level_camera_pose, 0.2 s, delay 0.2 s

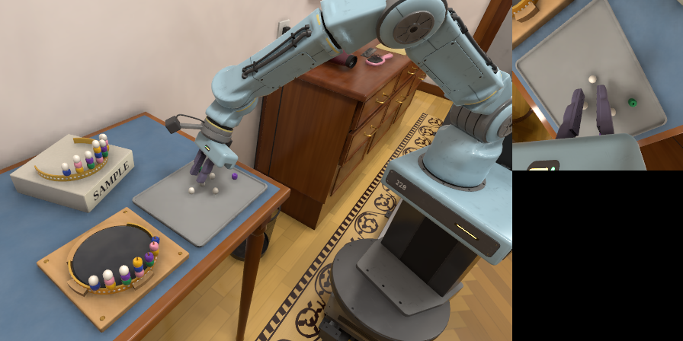R -84 454 565, -37 89 -28, -58 1 81, 20. Camera 1289, 6 61 79, 99 -10 0
R479614391463589472442501581020

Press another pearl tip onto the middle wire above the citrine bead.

R477618390462588473442500581020
